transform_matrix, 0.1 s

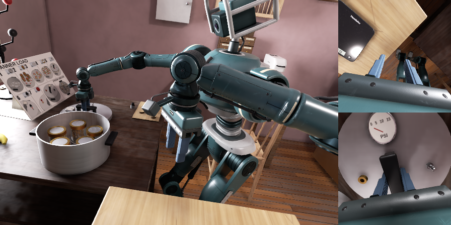R 561 -460 39, -2 1 -100, -48 -88 0, 30. L 397 297 285, -1 0 -100, 0 -100 0, 48. Base. Camera 610 651 588, -41 -80 -44, -91 40 12
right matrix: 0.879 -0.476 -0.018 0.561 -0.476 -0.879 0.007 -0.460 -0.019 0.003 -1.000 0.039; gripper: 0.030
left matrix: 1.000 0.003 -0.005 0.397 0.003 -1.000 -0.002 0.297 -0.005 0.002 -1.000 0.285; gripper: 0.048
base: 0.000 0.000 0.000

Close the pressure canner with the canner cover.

right matrix: 0.879 -0.477 -0.012 0.561 -0.477 -0.879 0.006 -0.459 -0.014 0.000 -1.000 0.074; gripper: 0.019
left matrix: 1.000 0.003 -0.004 0.396 0.003 -1.000 -0.003 0.298 -0.004 0.003 -1.000 0.286
